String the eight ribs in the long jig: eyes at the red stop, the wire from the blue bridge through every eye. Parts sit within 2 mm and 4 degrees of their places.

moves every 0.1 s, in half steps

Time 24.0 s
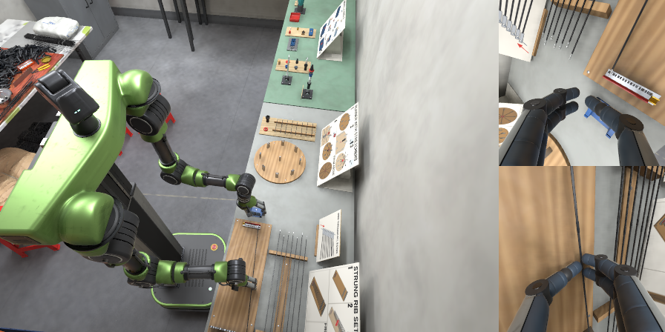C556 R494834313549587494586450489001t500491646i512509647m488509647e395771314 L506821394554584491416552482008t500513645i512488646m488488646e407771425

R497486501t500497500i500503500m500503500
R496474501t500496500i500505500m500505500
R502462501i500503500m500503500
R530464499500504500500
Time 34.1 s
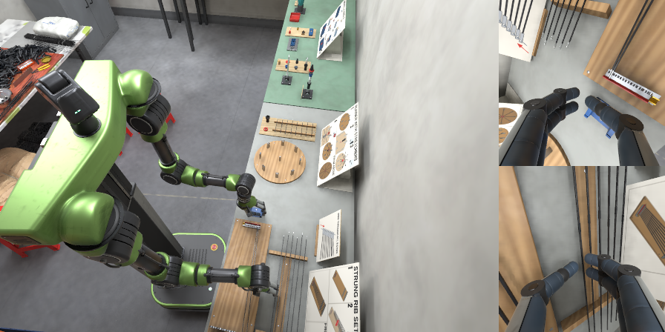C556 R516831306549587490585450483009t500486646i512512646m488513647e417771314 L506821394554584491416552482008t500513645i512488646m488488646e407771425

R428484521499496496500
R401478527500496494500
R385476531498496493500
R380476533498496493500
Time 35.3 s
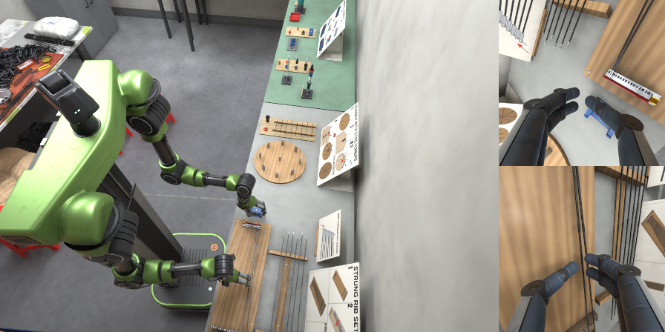C556 R486828316555583491582445487009t500486646i512512646m488513647e384769313 L506821394554584491416552482008t500513645i512488646m488488646e407771425

hold
R503508499
R509518499
R515528499
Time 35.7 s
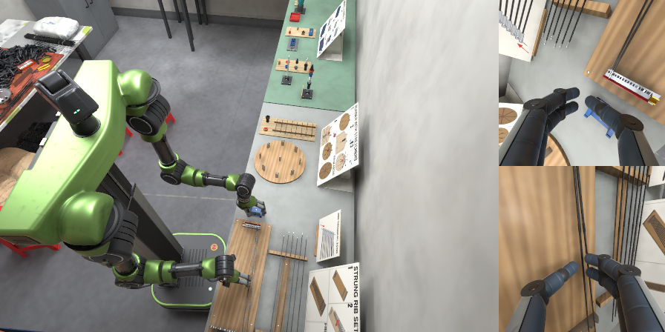C556 R487830315555583491582445487009t500486646i512512646m488513647e385769313 L506821394554584491416552482008t500513645i512488646m488488646e407771425

R518530497
R516526497
R511520497
R507512498
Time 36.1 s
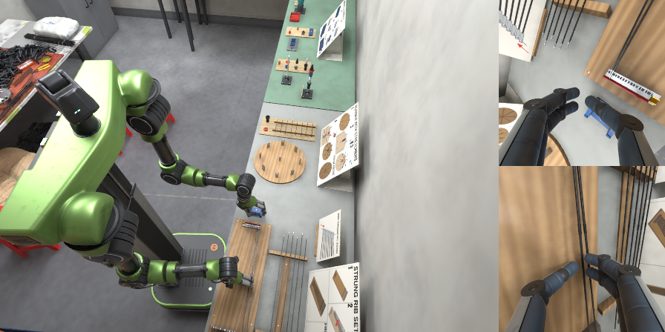C556 R490834315555583491582445487009t500486646i512512646m488513647e388769314 L506821394554584491416552482008t500513645i512488646m488488646e407771425

hold
hold
hold
Rt500505499i500496500m500496500
Rt500506499m500495500
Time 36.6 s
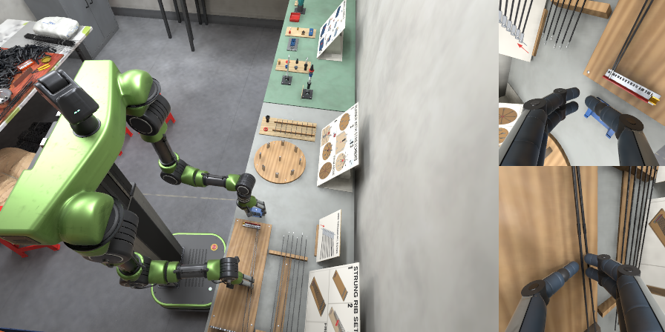C556 R490834315555583491582444487006t500488646i512511646m488511647e388770314 L506821394554584491416552482008t500513645i512488646m488488646e407771425

Rt500506500i500495500m500495500
Rt500505500i500501500m500501500
Rt500501499i500498499m500498499
Rt500503498i500496498m500496498
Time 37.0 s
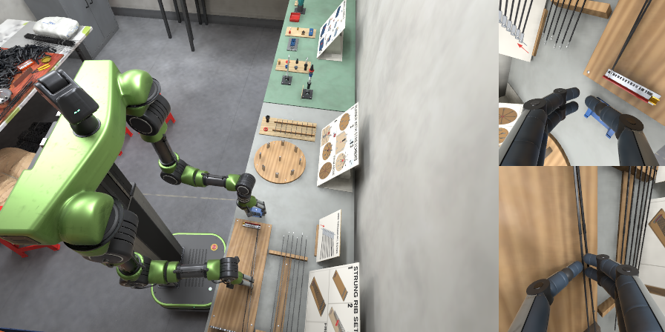C556 R490834315555583491582444487001t500492645i512511647m488511647e388770314 L506821394554584491416552482008t500513645i512488646m488488646e407771425

R497500501t500502498m500495498
hold
hold
R497486501m500497499
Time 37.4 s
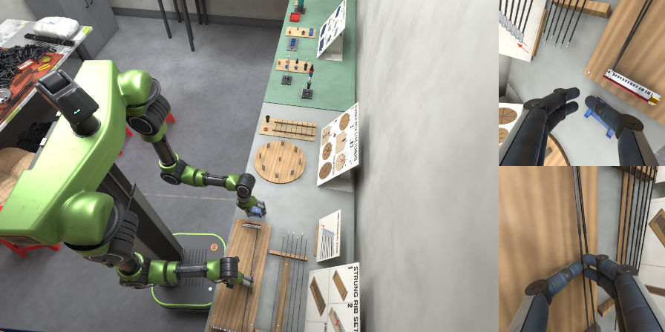C556 R490834315555583491582444487000t500492645i512510646m488509646e388770314 L506821394554584491416552482008t500513645i512488646m488488646e407771425

R496472501
R494462500500500506500t500503499i500497499
R491466501501498511500
R491484501501498511500
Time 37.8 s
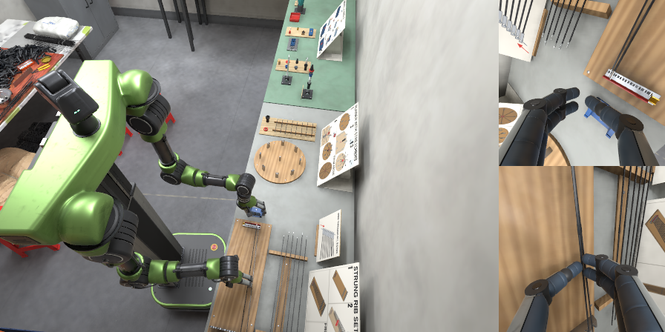C556 R489829315552585492584447487000t500492645i512509646m488509646e389770314 L506821394554584491416552482008t500513645i512488646m488488646e407771425

R491500501501498509500
R491508501
hold
hold
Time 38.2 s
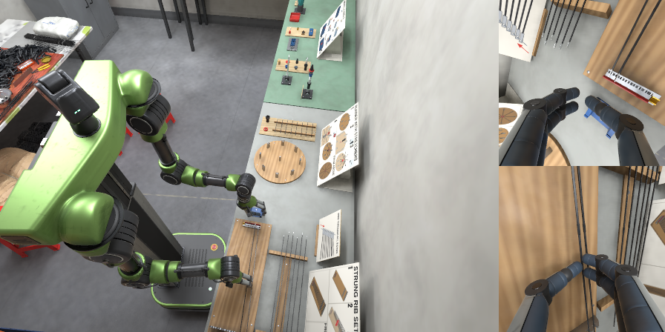C556 R488830315549587493586450487000t500492645i512509646m488509646e390770314 L506821394554584491416552482008t500513645i512488646m488488646e407771425

hold
hold
R504504499
R509510499
R509516497
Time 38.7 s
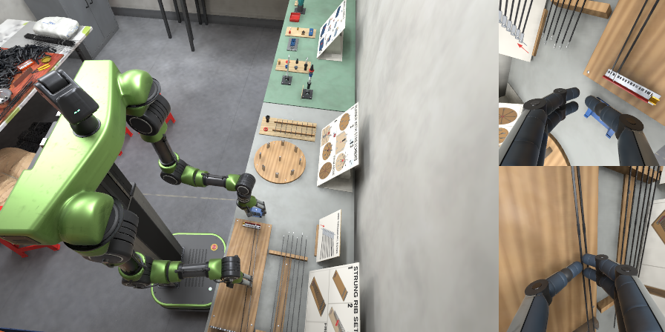C556 R489831315549587493586450487000t500492645i512509646m488509646e390770314 L506821394554584491416552482008t500513645i512488646m488488646e407771425

R507518498
R503518499
R500514500
R498510499
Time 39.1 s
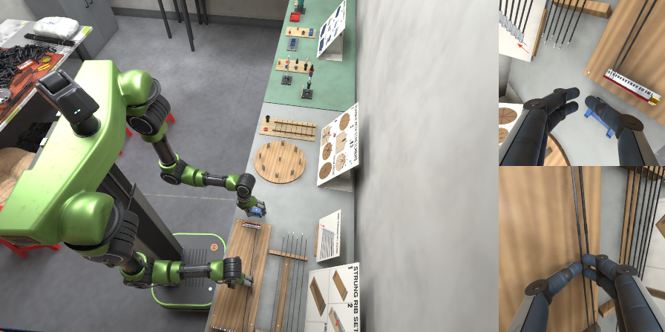C556 R490834315549587493586450487000t500492645i512509646m488509646e392770314 L506821394554584491416552482008t500513645i512488646m488488646e407771425

hold
hold
hold
Ri500498500m500498500
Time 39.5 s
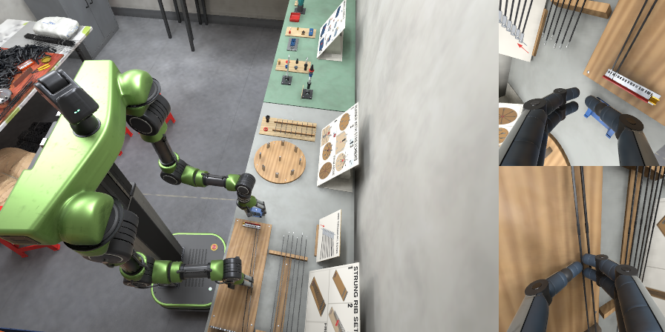C556 R490835315549587493586450487000t500492645i512509646m488509646e392770314 L506821394554584491416552482008t500513645i512488646m488488646e407771425

Rt500501500i500499500m500499500
Rt500499500i500501500m500501500
Rt500498500i500502500m500502500
Rt500497500i500503500m500503500
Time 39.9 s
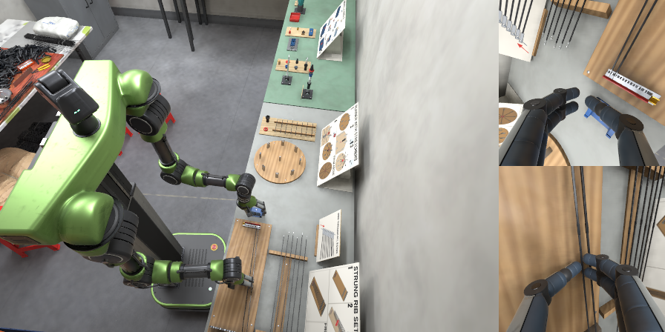C556 R490835315549587493586450487003t500491645i512510646m488510647e392770314 L506821394554584491416552482008t500513645i512488646m488488646e407771425

hold
Rt500498500i500501500m500501500
hold
Rt500499500
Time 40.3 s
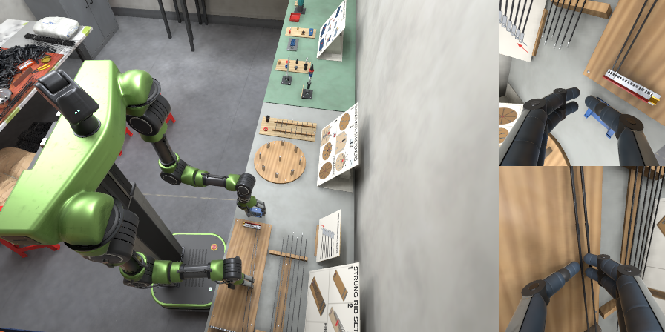C556 R490835315549587493586450487006t500488645i512511646m488512647e392770314 L506821394554584491416552482008t500513645i512488646m488488646e407771425

R497498501t500499500
R497496501t500499500
R496492501t500499500i500501500m500501500
R496486501
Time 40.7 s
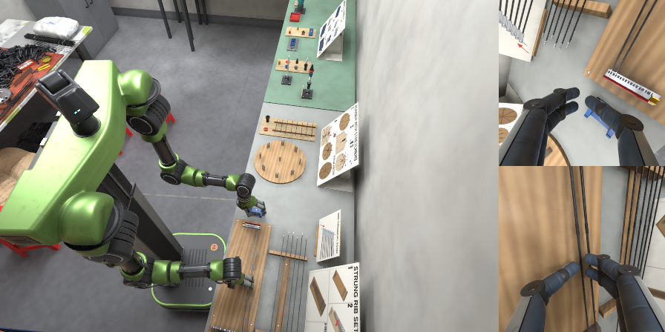C556 R490834315549587493586450487007t500487645i512512646m488512647e391770314 L506821394554584491416552482008t500513645i512488646m488488646e407771425

R493474502t500499500
R498462499
R525462493500502500500
R562472484500504500500
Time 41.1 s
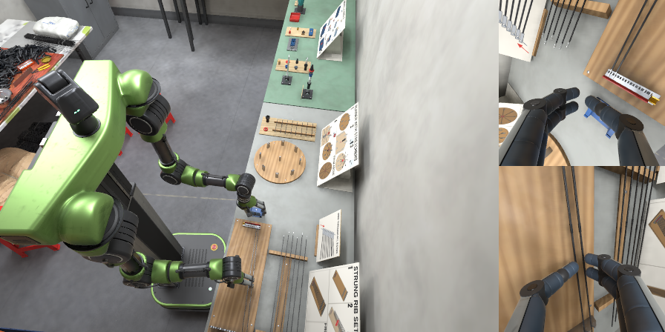C556 R491829314549587492586450487009t500487645i512512646m488513647e391770314 L506821394554584491416552482008t500513645i512488646m488488646e407771425

R597486472500506500500
R614498465500506500500
R610504464500506500500
R594508469500506500500
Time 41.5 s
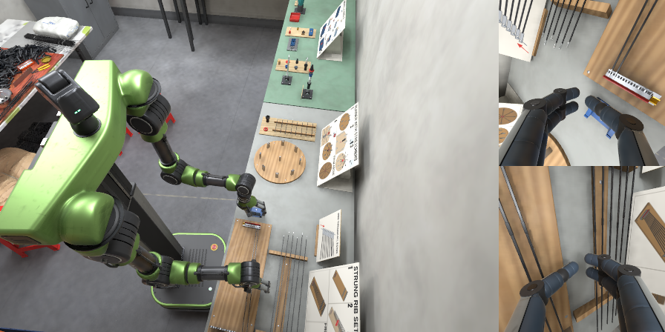C556 R509829309549587491585450484009t500487645i512512646m488513647e408771314 L506821394554584491416552482008t500513645i512488646m488488646e407771425

R565512479
R540514487
hold
hold
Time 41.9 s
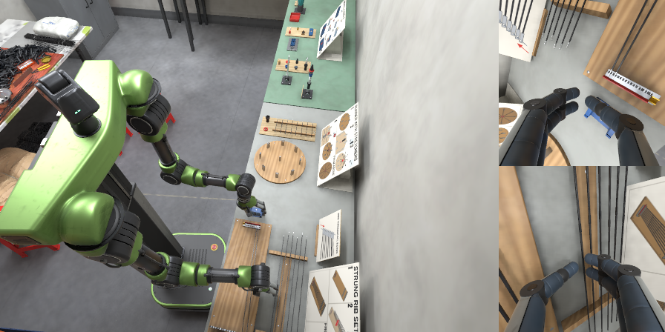C556 R516831306549587490585451483009t500487645i512512646m488513647e418771314 L506821394554584491416552482008t500513645i512488646m488488646e407771425

hold
R500500500
hold
hold
R507514498
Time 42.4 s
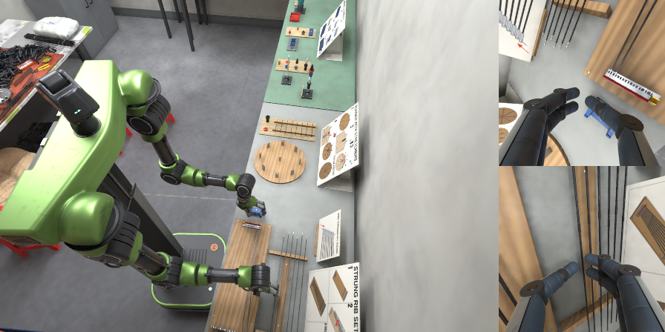C556 R516831306549587490585450483009t500487645i512512646m488513647e418771314 L506821394554584491416552482008t500513645i512488646m488488646e407771425

R514528496
R519536493
R516532495
R511520497
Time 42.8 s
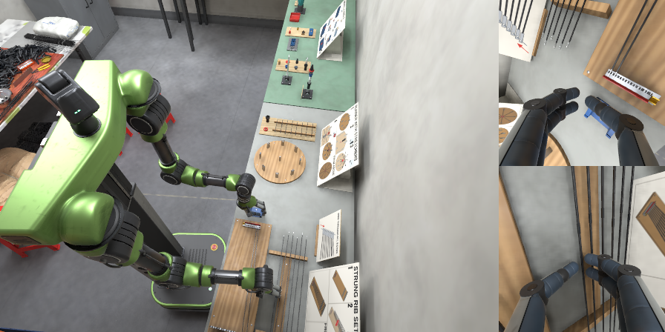C556 R520836305549587490585450483009t500487645i512512646m488513647e421770314 L506821394554584491416552482008t500513645i512488646m488488646e407771425

R504510499
hold
hold
hold
Rt500504500i500495500m500495500
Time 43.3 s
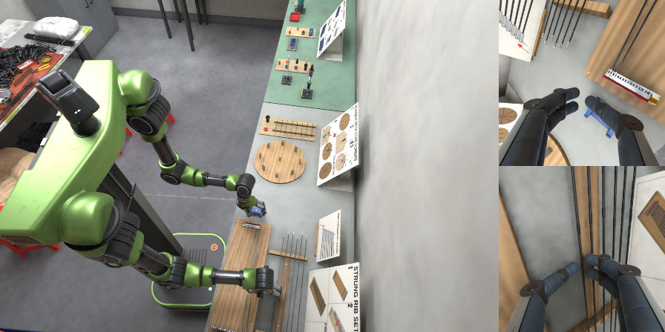C556 R520837305549587490585450483009t500487645i512512646m488513647e422770313 L506821394554584491416552482008t500513645i512488646m488488646e407771425

hold
Rt500504500m500495500
Rt500504500i500495500m500495500
Rt500501499i500499499m500499499
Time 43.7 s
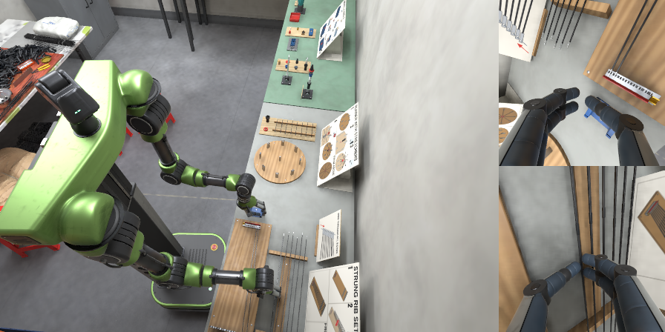C556 R520837305549587490585450483001t500490646i512508647m488508647e422770313 L506821394554584491416552482008t500513645i512488646m488488646e407771425

Rt500504498i500497498m500497498
hold
Ri500497499m500497499
Rt500504499
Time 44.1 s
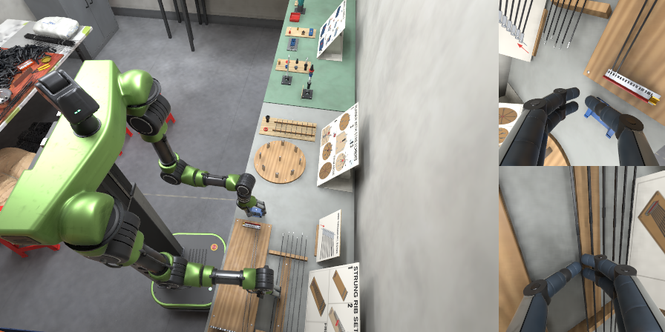C556 R520837305549587490585450483000t500491645i512508646m488508646e422770313 L506821394554584491416552482008t500513645i512488646m488488646e407771425

hold
R498496499
R498482499
R496466501
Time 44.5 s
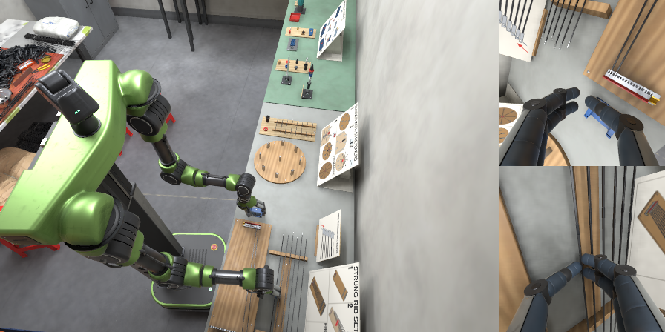C556 R520837305549587490585450483000t500491645i512508646m488508646e422770313 L506821394554584491416552482008t500513645i512488646m488488646e407771425

R479450506
R456444513
R421456523500498500500
R392474531
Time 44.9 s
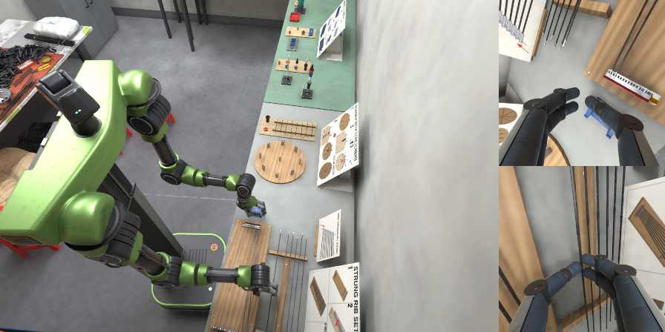C556 R514829307549587490585450483000t500491645i512508646m488508646e416771314 L506821394554584491416552482008t500513645i512488646m488488646e407771425

R373492537500496500500
R371498537
R384500535
R403504528500498500500
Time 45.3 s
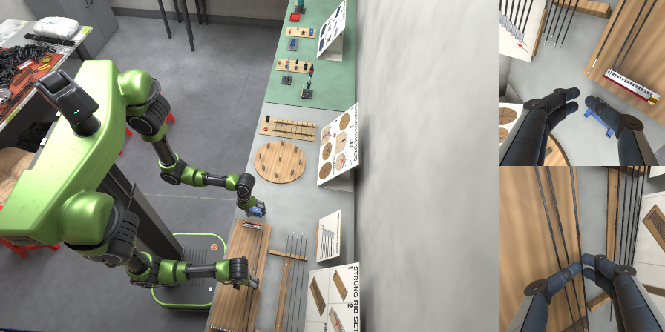C556 R494828313549587491585450485000t500491645i512508646m488508646e396771314 L505821394554584491416552482008t500513645i512488646m488488646e407771425

R431510520
R457514511
R477512505
hold
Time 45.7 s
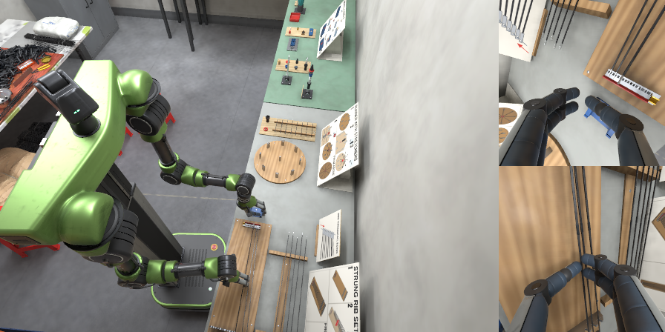C556 R485830316549587491585450485000t500491645i512508646m488508646e387769313 L506821394554584491416552482008t500513645i512488646m488488646e407771425

hold
hold
hold
R503504499
R507510498
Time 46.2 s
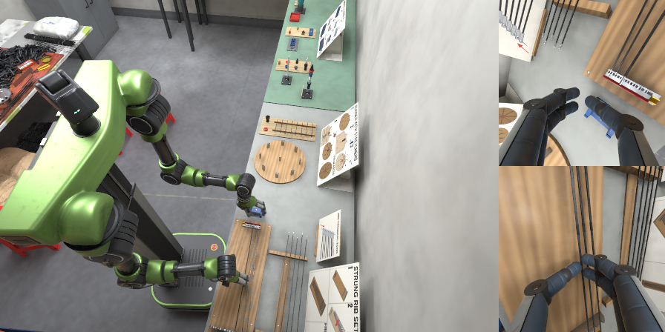C556 R485830316549587491586450485000t500491645i512508646m488508646e387769313 L506821394554584491416552482008t500513645i512488646m488488646e407771425

R509516497
R507520498
R504518499
R502514501
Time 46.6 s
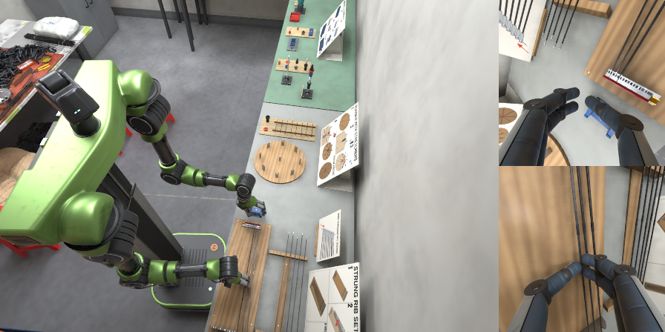C556 R487834315549587491586450485000t500491645i512508646m488508646e388770314 L506821394554584491416552482008t500513645i512488646m488488646e407771425

R498508499
R498504499
hold
hold
